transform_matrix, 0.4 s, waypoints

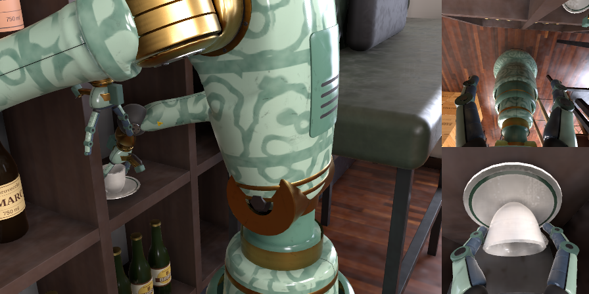R 493 -146 598, 47 0 -88, 0 100 0, 68, tips 0 -40 96, 0 38 97. L 316 19 779, 0 0 -100, 0 -100 0, 83, tips 0 50 96, 0 -49 97. Camera -261 565 1072, 50 -78 -37, -84 -53 -2
right matrix: -0.884 0.003 0.468 0.493 0.003 1.000 0.001 -0.146 -0.468 0.002 -0.884 0.598; gripper: 0.068; thumb: 0.000 -0.040 0.096; index: 0.000 0.038 0.097
left matrix: 1.000 0.000 -0.002 0.316 0.000 -1.000 0.002 0.019 -0.002 -0.002 -1.000 0.779; gripper: 0.083; thumb: 0.000 0.050 0.096; index: 0.000 -0.049 0.097

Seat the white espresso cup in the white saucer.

right matrix: -0.884 0.003 0.468 0.485 0.003 1.000 0.000 -0.146 -0.468 0.002 -0.884 0.610; gripper: 0.083; thumb: 0.000 -0.047 0.096; index: 0.000 0.047 0.097
left matrix: 1.000 0.000 -0.001 0.316 0.000 -1.000 0.001 0.019 -0.001 -0.001 -1.000 0.779
